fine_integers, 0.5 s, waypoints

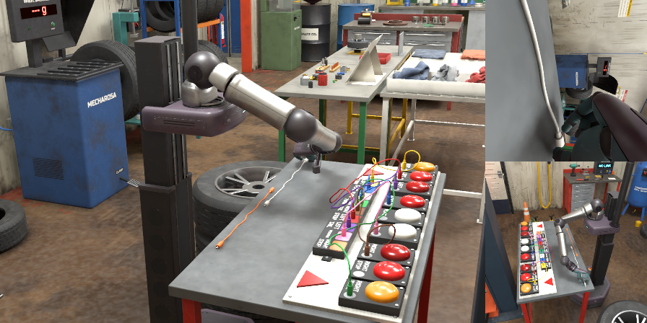R 259 458 15, -10 76 -64, -99 -1 14, 12, tips 14 28 124, 15 66 125, 6 44 74, -10 40 66, -22 39 60. Base. Camera 877 -1640 764, -37 87 -33, 92 38 -2
25870,45828,1454,-16956,17854,9409,1214,1419,2758,12420,1537,6586,12518,626,4358,7421,-1011,4046,6565,-2170,3891,5961,0,0,0

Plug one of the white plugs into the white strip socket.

25884,45754,721,-16967,17862,9402,492,1567,3333,12422,1537,6186,12518,619,4374,7462,-1017,4042,6534,-2168,3931,5923,-65,23,-2
